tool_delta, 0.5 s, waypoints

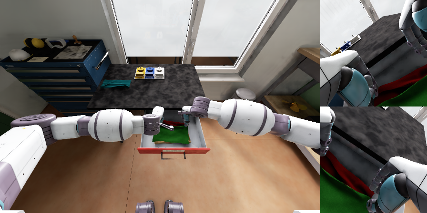R 174 649 371, 0 97 -24, 0 24 97, 24, tips 21 36 153, 30 80 154, 6 80 154. L -5 641 387, 2 99 16, -11 16 -98, 0, tips 32 -56 101, 26 -62 154, 8 -54 94. Base. Head 0 52. Camera 1418, 0 79 62, 100 0 0

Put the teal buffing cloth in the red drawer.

R494500492500500500501t500500500i500499500m500501500 L502503511502500503500t498501499i500503499m500500500
